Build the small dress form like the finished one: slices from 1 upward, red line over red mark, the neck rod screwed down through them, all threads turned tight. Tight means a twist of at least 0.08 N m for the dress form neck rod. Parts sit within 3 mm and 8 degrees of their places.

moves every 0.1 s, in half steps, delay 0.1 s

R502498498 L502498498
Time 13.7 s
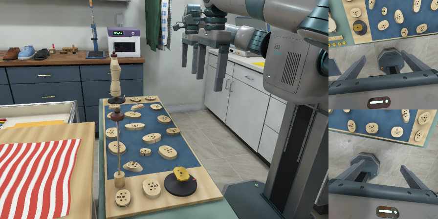C524 R532567531500600500473500596128e545514614 L538556433500600500473500596128e579500359

B502503500
B508512500
B516524500
L501502492 B524536499
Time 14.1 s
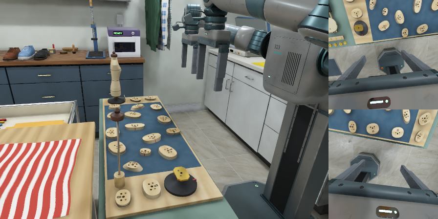C524 R531567529500600499473501596128e544514612 L537555431500600499473501596128e578500358

B530545499
B534551499
B536554500
B535553499
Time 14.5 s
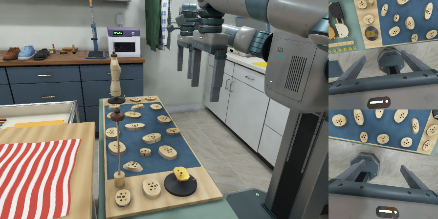C524 R523567503500600500473500596128e535514586 L529556405500600500473500596128e569500332

B533550499
B528543499
B522534500
B515522500
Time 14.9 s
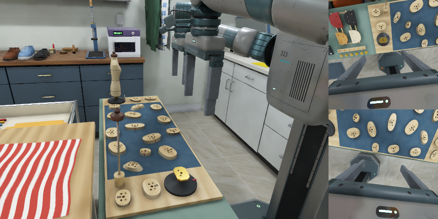C524 R516567482500600500473500596128e530514566 L522556384500600500473500596128e562500311

B507510500
hold
hold
hold
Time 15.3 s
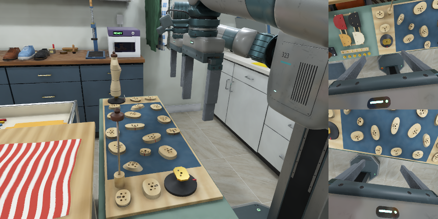C524 R516567480500600500473500596128e529514563 L521556382500600500473500596128e561499308

hold
hold
hold
hold
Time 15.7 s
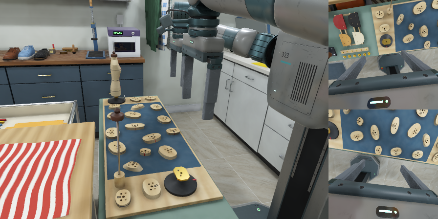C524 R515567480500600500473500596128e528514563 L521556382500600500473500596128e561500309

hold
hold
hold
hold
L514488473
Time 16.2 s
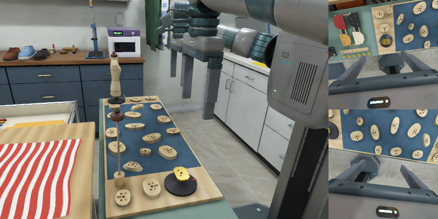C524 R516567480500600500473500596128e528514563 L521556383500600500473500596128e561500308

L526478446
L545478407
L557488380e588516412
L564500362e607526401
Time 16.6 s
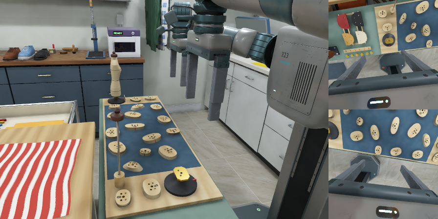C524 R515567480500600500473500596128e528514563 L524553376500600500473500596128e566500303

L566506356e617530404
L566508356e621536412
L566508356e624538421
L566506358
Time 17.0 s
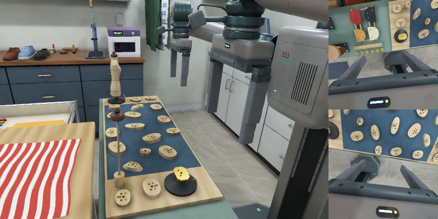C524 R516567480500600500473500596128e529514563 L535554352500600501473499596128e586504286

L564506362
L554506384
L542504413
L526502450
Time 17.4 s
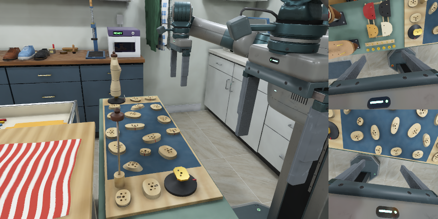C524 R516567480500600500473500596128e528514563 L545555328500600501473499596128e608512275

hold
hold
hold
hold
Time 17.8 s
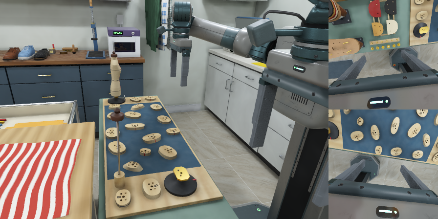C524 R516567480500600500473500596128e528514563 L548556322500600500473500596128e613514273

hold
hold
R504498500 L504496502
R504496502
hold
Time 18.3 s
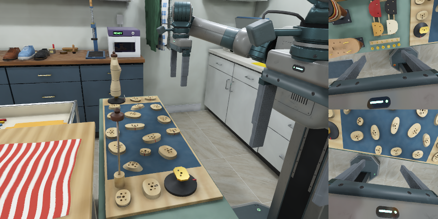C524 R516567480500600500473500596128e528514563 L548556322500600500473500596128e613514273

hold
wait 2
R504500498
R506500496498502498500
R511502493496504494500
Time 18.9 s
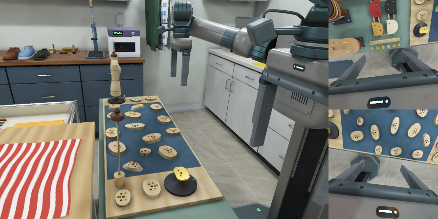C524 R516567480500600500473500596128e529514563 L549556322500600500473500596128e613514273

R515502489495506490500
R521504483493508485500
R526504478491510481500e496500496
R530504474491514479500
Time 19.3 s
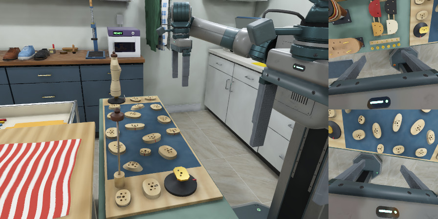C524 R518568478506600497477505597128e528515562 L549556322500600500473500596128e613514273

R534502468490516475500
R539500463488520471500e492506493
R541496457484522465500e494508496
R543492453485526461500e494506496
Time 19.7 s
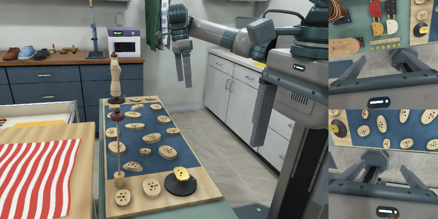C524 R523568473518598491486512598128e527515562 L549556322500600500473500596128e613514273

R542486447483530457500e494508496
R540480441485534455500e492510495
R537472434483538451500e492510493
R531464430486542447500e491510491
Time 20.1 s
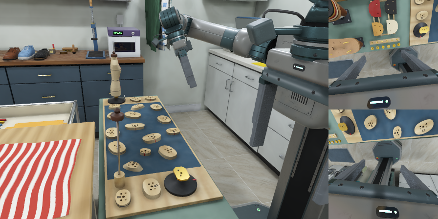C524 R531566463541588475511522597128e526516561 L549556322500600500473500596128e613514273

R521456425486546443500e491510491
R510448420486548439500e490514493
R494442417487552435500e491512491
R476438416489556433500e491514491
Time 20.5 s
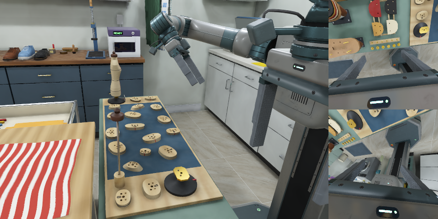C524 R534560451557571458539521589128e525517559 L549556322500600500473500596128e613513273

R456434415491560429500e491514491
R436434417491564425500e491516491
R411436420494566421500e491514491
R387442428494568417500e491516491
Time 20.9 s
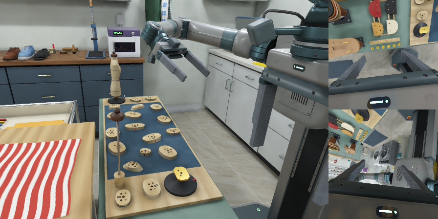C524 R526548435561539431576498565128e523519558 L549556322500600500473500596128e613513273

R364452436496570416500e491518491
R341466447498572412500e491520491
R320482461498574410500e489516487
R303498476499574408500e489518487 Le500498500
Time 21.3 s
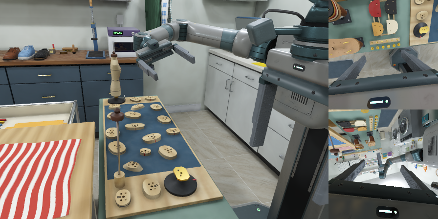C524 R502540424540511409584456532128e521522556 L549556322500600500473500596128e613514273

R294508487499576406500e489514487
R296514496499578408500e491508489
R314514499500576416500e491498487
R342512501501570426500e491488485
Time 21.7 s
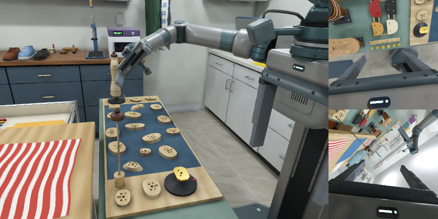C524 R467541421499500400555416500128e520523554 L548556322500600500473500596128e613513273

R374510501505564432500
R398510503507558436500
R419518508508556438500
R437528516508554438500
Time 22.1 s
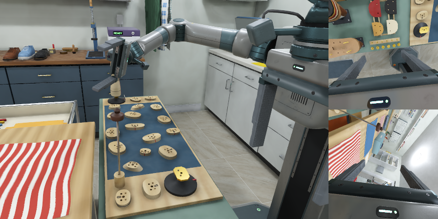C524 R445544421465510407513402485128e518519551 L549556322500600500473500596128e613513273

R452542523510552439500e491478481
R470550530512550439500e493476483
R487558535516546439500e491474479
R505564540518546437500e491476479
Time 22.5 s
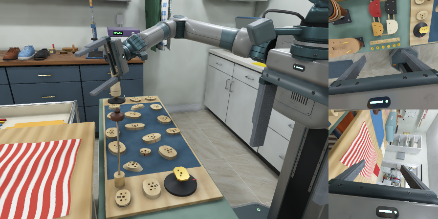C524 R436551425446532422472406481128e518515549 L549556322500600500473500596128e613513273

R523566544520544439500
R539568549522542439500
R554564554524540442500
R568560557526538444500e495472482
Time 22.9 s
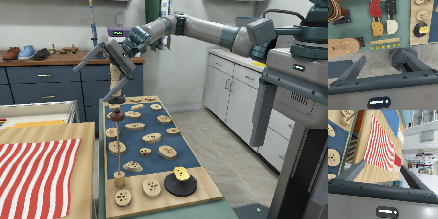C524 R439562432444557439440422483128e517512547 L549556322500600500473500596128e613513273

R580554560528536444500e493478479
R584548562528536446500e493480479
R582542566528540446500e492480475
R563534567524552448500e486486469
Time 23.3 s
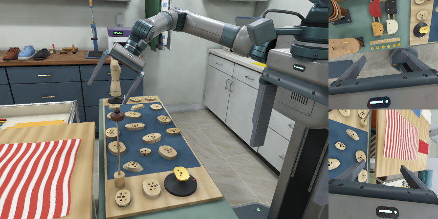C524 R453573443459583464412453491128e517506544 L549556322500600500473500596128e613513273

R534528563518566449500e481494463
R498522552509576457500e475504456
R473520540505578464500e473510452
R464518532500576472500e473516454
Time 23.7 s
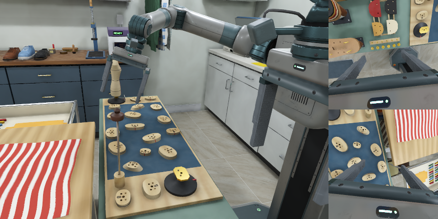C524 R458577452474595482404477518128e514505540 L549556322500600500473500596128e613513273

R464516528500574478500e475516456
R468514524499570480500e479518462
R472512522499564482500e479516460
R477514518501560484500e481518463
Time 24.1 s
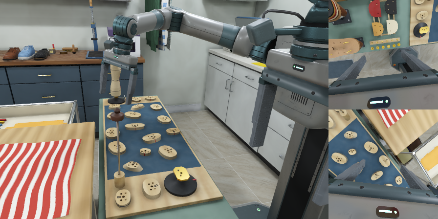C524 R452580457483598492419491558128e511508533 L548556322500600500473500596128e613513273

R481514517501556486500e482518467
R485512515501550488500
R489510513501546488500
R491508511501540488500
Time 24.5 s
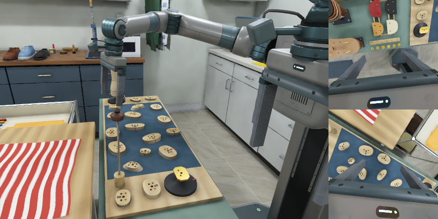C524 R448583460492600497446498584128e508511527 L548556322500600500473500596128e613513273

R493506510503536490500
R495506510503530492500
R497504508502526494500
R500504506500520494500
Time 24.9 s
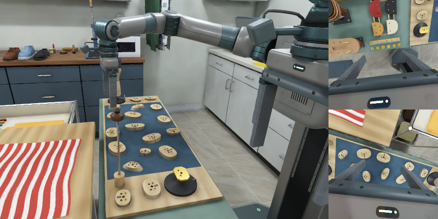C524 R446585461498600499464500593128e506512524 L549556322500600500473500596128e613513273

R500502506500516496500
R500500504500510498500
hold
hold
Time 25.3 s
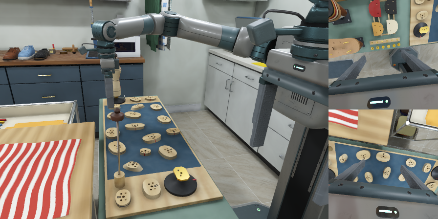C524 R446585462500600500473500596128e506512523 L549556322500600500473500596128e613513273

R504502500500502500500
R506520502500508500500
R508542503500518500494
R510558505500550500500
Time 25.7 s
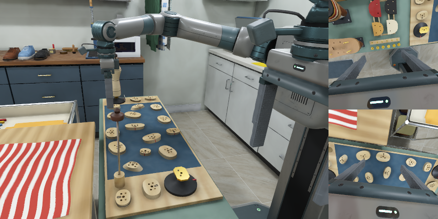C524 R446587462500600500476500597125e506514523 L549556322500600500473500596128e613513273

R508560505500582500479
R508554505500608500500
R506548502500616500479
R506546502500620500500e496516494
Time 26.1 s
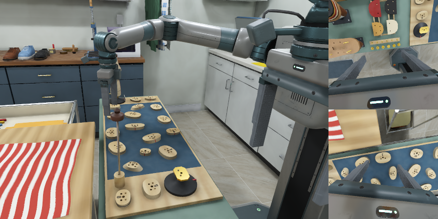C524 R447596462500600500514500599101e505517524 L548556322500600500473500596128e613513273

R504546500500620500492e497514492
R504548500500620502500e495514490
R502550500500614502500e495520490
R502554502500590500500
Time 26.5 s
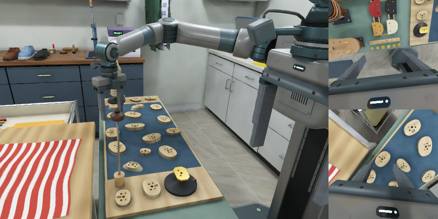C524 R448604462500600500575500566072e505520524 L549556322500600500473500596128e613513273

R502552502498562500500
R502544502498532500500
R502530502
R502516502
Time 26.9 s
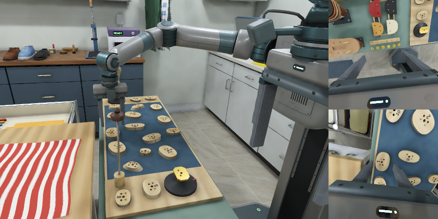C524 R448614462501600500596500527072e504525523 L548556322500600500473500596128e613513273

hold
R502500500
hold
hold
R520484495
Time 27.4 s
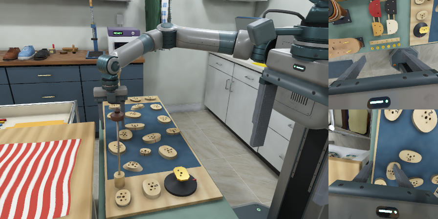C524 R448616462500600500596500527072e504525523 L549556322500600500473500596128e613513273

R541472491
R565478483
R580498478e507486517
R566518481
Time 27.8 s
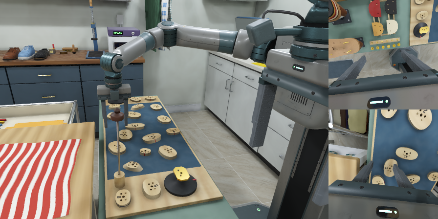C524 R453613461500600500596500527072e505523525 L548556322500600500473500596128e613513273

R539522489
R514516497500500500500
R506508500
hold
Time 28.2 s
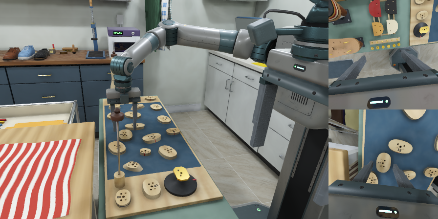C524 R461616458500600500596500527072e506523527 L549556322500600500473500596128e613513273

hold
hold
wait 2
R500498502
hold
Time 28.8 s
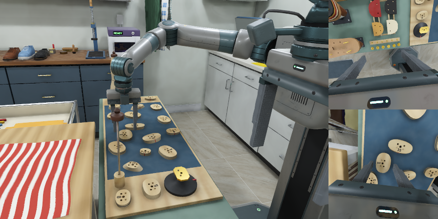C524 R461616458500600500596500527072e506523527 L549556322500600500473500596128e613513273

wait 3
R502504500
R502508500
R502512502
R502512502
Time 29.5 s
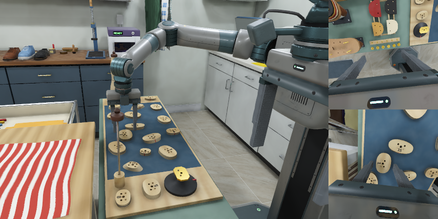C524 R461617458500600500596500527072e506523527 L549556322500600500473500596128e613513273

R502514502
R502514502
R502514500
R502512500500498500500
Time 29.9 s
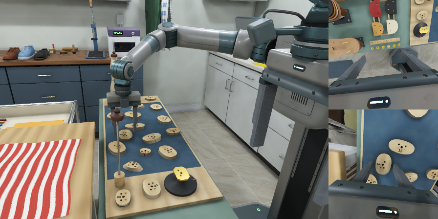C524 R461620458500600500596500527072e505524526 L549556322500600500473500596128e613513273

R502512500
R502512502
R502512502
R502510502
